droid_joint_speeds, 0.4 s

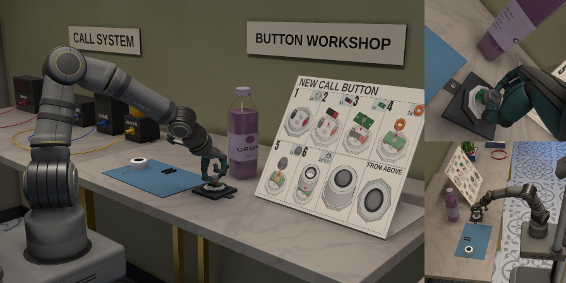R joints 129 -23 111 119 63 24 -53, 508 -73 37, 4 0 -100, 98 -17 3, 11, tips 14 23 91, 14 55 92, 5 38 54. Torso joints 518. Base. Camera -470 -984 513, 70 66 -26, 68 -73 -1

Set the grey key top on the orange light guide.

[0.00, -0.01, 0.00, -0.01, 0.00, 0.00, 0.00, 0.73, -0.003, -0.018, 0.000, -0.003, 0.021, -0.002, 0.000, -0.001, 0.006, 0.000, 0.000, 0.000, 0.000]
